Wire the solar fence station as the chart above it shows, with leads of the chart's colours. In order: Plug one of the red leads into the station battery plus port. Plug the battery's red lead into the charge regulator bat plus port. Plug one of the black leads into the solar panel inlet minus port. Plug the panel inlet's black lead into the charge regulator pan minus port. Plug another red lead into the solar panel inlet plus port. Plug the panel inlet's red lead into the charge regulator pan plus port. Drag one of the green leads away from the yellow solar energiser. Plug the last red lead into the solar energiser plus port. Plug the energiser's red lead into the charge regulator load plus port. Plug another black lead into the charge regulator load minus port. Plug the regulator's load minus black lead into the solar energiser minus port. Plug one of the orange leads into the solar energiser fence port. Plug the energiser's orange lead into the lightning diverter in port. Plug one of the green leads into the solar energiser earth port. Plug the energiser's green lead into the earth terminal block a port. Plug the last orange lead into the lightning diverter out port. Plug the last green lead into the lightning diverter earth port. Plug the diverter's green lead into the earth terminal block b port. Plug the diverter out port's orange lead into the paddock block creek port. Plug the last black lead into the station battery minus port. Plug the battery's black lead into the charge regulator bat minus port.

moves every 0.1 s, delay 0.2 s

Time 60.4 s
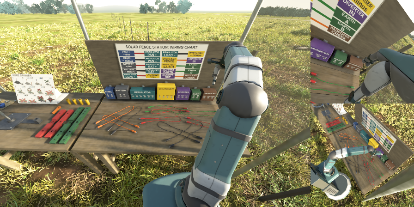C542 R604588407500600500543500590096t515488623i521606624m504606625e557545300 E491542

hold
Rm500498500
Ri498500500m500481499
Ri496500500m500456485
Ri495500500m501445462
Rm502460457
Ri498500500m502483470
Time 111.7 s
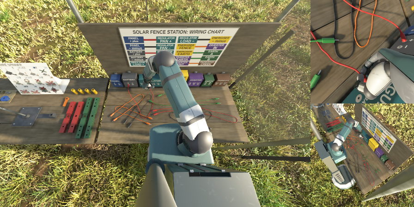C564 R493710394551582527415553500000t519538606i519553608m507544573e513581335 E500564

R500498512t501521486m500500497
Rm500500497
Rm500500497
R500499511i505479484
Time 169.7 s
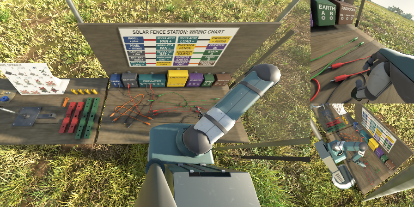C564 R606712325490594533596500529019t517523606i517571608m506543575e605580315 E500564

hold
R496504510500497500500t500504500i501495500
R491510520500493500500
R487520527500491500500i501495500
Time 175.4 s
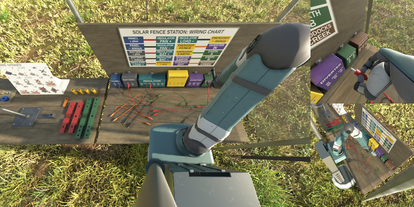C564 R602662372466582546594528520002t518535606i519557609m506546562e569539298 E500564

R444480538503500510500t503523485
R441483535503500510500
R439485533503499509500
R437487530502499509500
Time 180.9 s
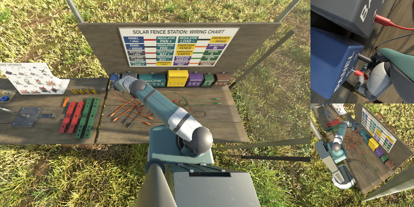C564 R405709395418541540546588505001t516535607i518557609m506546562e485609321 E500564

hold
hold
hold
hold
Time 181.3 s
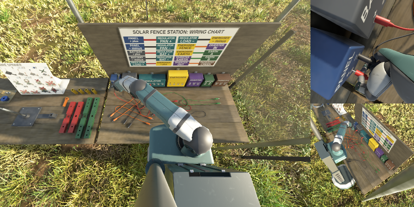C564 R405709395418541540547588505001t516535607i518557609m506546562e484609321 E500564

R499496504502503506500
R497495506504506510500
R496495509503505509500
R496495511
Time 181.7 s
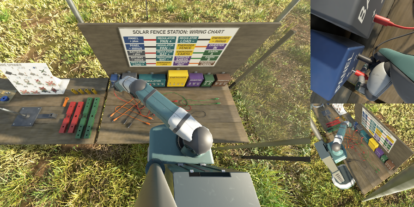C564 R405709396418538542544589505001t516535607i518557609m506546562e484609321 E500564

R496495513501501501500
R495494515
hold
R495495513
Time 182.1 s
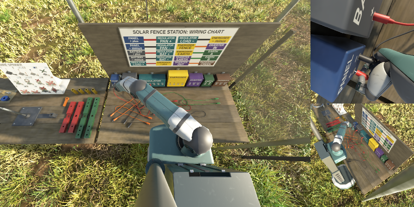C564 R405709398418532547539592504001t515536606i518557609m506546562e484610322 E500564

hold
hold
hold
hold
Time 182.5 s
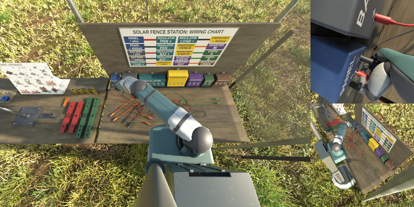C564 R405708399418533547539592504000t513536605i518558609m506546562e485611323 E500564

hold
hold
hold
R495496503i506475481
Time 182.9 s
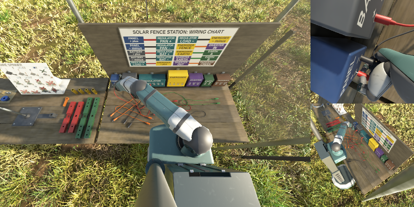C564 R405708399418533547539592504000t512536605i518558609m506546562e485611323 E500564

R496496498501498501500t507518489i504481486m500499503
R497496494499496496500t506506497i502493494m500498507
R498496491496494490500t504496502i500505498m500500508
R497497489494492488500t503493502i499506498m500499508
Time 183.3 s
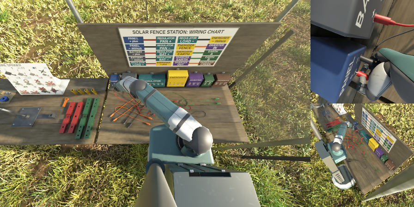C564 R405708397418532547539592504000t514536606i519558609m506545564e484609321 E500564

R498499488493492487500t501492502i499506499
R499499488493492487500t500496500i499504500m500500502
R500498490493493488500t500500499m500500501
R501499494495496493500m500500501
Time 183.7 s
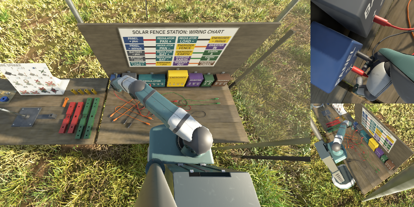C564 R404708392421550535554584501010t518529608i518565607m506543573e484609321 E500564

R502500499i500499500
hold
R500499501500500500500
R500500500
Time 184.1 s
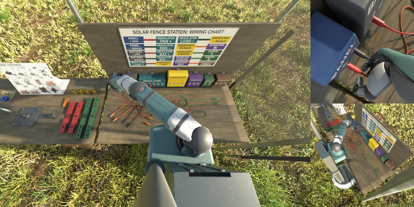C564 R405708390424558528561579500010t518530607i518565607m506543574e483612320 E500564

Rt500504500i501495501
R501501500
R501501500i500495500
Rt499502500i500494500
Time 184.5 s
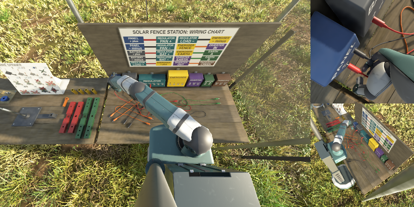C564 R404708390424558528561579500007t518532607i518563608m506543574e483612320 E500564

R500501500i500494500
R500500502t500502500i501494500
R500500503t500503499i500499499
R499499505
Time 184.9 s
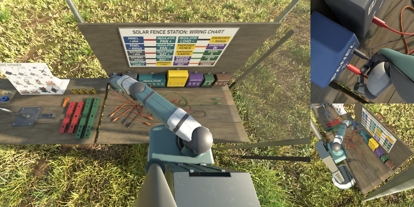C564 R405709390424558528561579500000t517535607i518556609m506543574e483612320 E500564

R498500506500501500500t501502498i501495497
R498500508t502511493i503486492m500500498
R497499510t503519488i505479486m500500497
R497498512t503521486i505478484m500500497
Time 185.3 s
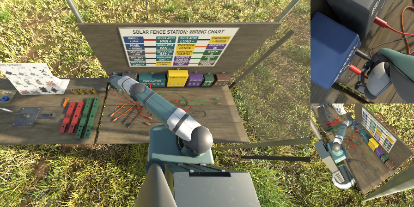C564 R404709392424559528561579499000t517536606i519555608m506543574e483615321 E500564

R498497513m500500497
R498496512501500501500m500500497
Rt504520487i505478485m500500497
Rm500500497
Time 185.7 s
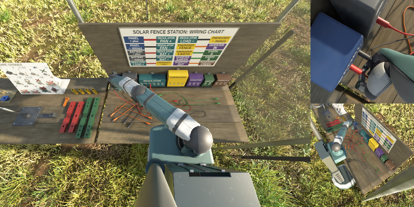C564 R404710394425559529561579498000t517538605i519554607m506543570e484620322 E500564

R498496509
R499496508m500500498
R500497503t503513493i503485490m500500501
R502497498t501499499i500501498m500500505
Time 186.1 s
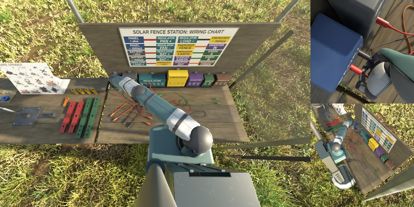C564 R404710395425559530561579497000t516539605i519554607m507544567e484620322 E500564

R502498497t500491501i498513500
R501497497t500488502i498515500m500500503
R504495495500498499500t500488502i498514501m500500502
R507491492t500494501i499509500m500500503
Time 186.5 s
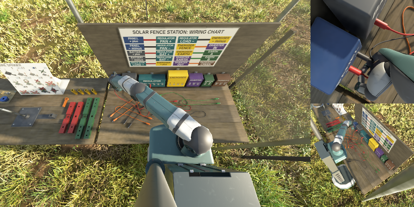C564 R405709393424558530560580498005t517533606i518561607m507543571e484615321 E500564

R510482490t501498499i500502500
R513473490501498500500t500500499i500498500
R520470491504489498500i500496500
R529471493508479496500
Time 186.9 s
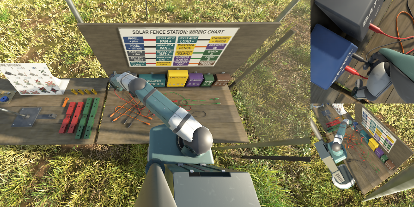C564 R408705390424558529561579499018t517525607i517572607m507543573e484605320 E500564

R540477493511474494500
R549484492513472494500
R557491491514472492500
R562494490514472491500
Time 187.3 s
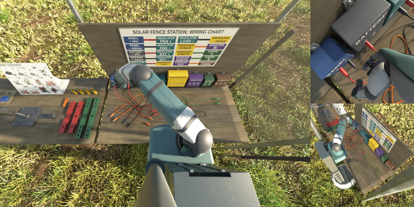C564 R419694386421560516562576522016t517525606i517568607m507543574e490584320 E500564

R564497490514474490500
R565498490513475489500
R565500490513477489500
R565501490513478488500
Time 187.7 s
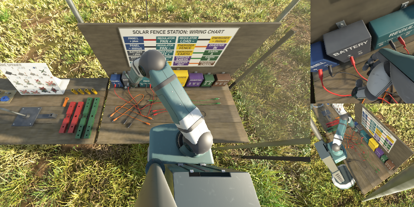C564 R447691380427569497552558564016t517525606i517568607m507543574e501569320 E500564

R565502490513479487500
R565503491512479486500
R565503491512480485500
R564504491512481485500
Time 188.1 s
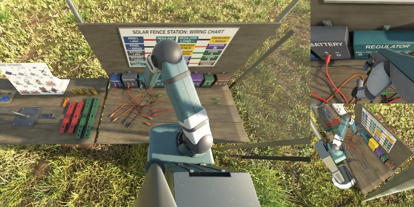C564 R475692376443582490536535586016t517525606i517568607m507543574e513561321 E500564

R565505490511482484500
R565506490511482482500
R565506491510483481500
R565507491510483480500
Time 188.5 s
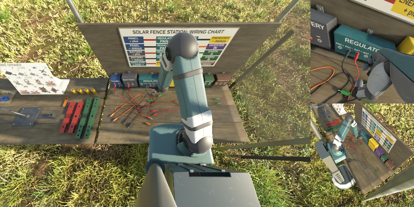C564 R502694371466594493516514598016t517525606i517568607m507543574e525557323 E500564

R564509491509483478500
R564511491508482476500
R564512491507481473500
R561514491507479472500
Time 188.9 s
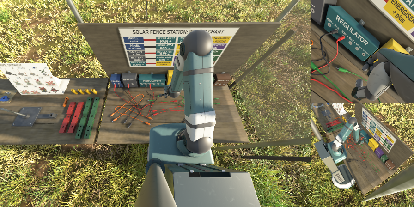C564 R529697368496600501493498600016t517525606i517568607m507543574e537557327 E500564

R547515493505480474500
R530514496504482478500
R515509498502488486500
hold
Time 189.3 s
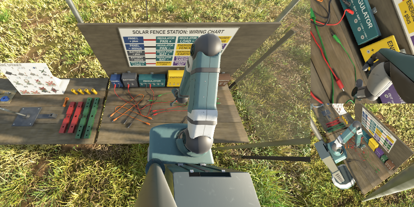C564 R551703365530594513465498594016t517525606i517568607m507543574e548563332 E500564

R502500500
hold
hold
hold
R500511500502497497500
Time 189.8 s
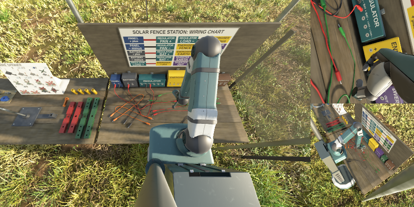C564 R554704364537591517458500591016t517525606i517568607m507543574e550566334 E500564

R501524501504494494500
R501537501504492492500
R501542501504492493500
R500537500503495495500
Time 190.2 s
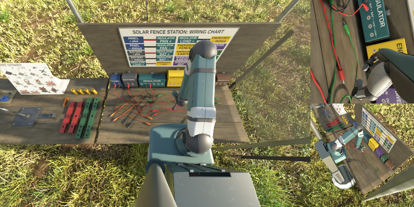C564 R555710365541589522453500588016t517525606i517568607m507543574e551572337 E500564

R499527500502497497500
R499517500
R500511500
R500505500
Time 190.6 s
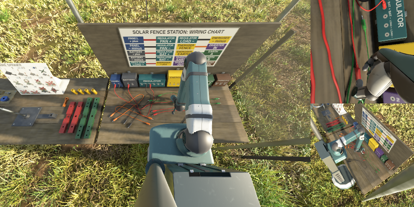C564 R555723365545585528447500585016t517525606i517568607m507543574e551590345 E500564

hold
hold
R500501500t500503499i500497499m500500499
R500502500t501506498i501494498m500500497
Rt501506498i501493498
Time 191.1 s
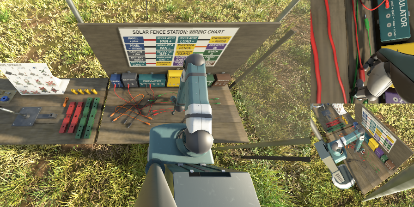C564 R555726365545585528447500585016t517525606i517568607m507543574e551593346 E500564

R500502500t501504499i501496499m500500497
Ri500499501m500500497
R500501500t500497502i499503503m500500497
Rt501500501i500500502
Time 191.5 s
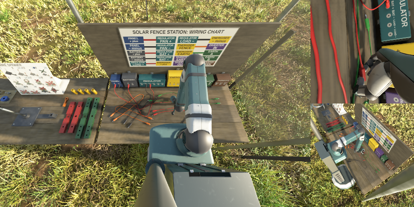C564 R555727366545585528447500585008t517530604i518562605m507543570e550593346 E500564

Rt501508498i501493499
Rt503517493i503486493
Rt503523489i504481489m500501498
R500501499t503521489i503482490m500500497
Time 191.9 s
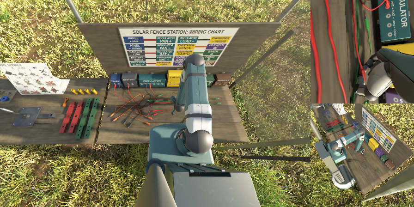C564 R555726366545585528447500585004t517533605i519559605m507543568e550593346 E500564

R500496499m500500497
R499487499i503481489m500501497
R492468495498495498500t503517490i503482490m500501498
R480453490496490496500t502513492i502485492m500501498
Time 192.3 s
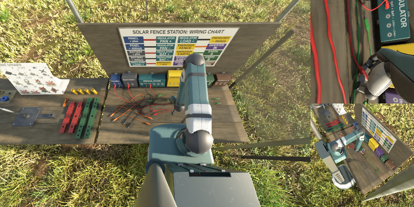C564 R555726365545585528447500585000t517537604i519559606m507544565e550593346 E500564

R463451490496483494500t502510495i501488494m500501498
R449459493495478493500
R439469498495474492500t503513492i503486492
R434478502495473492500t503516490i504484490m500500501
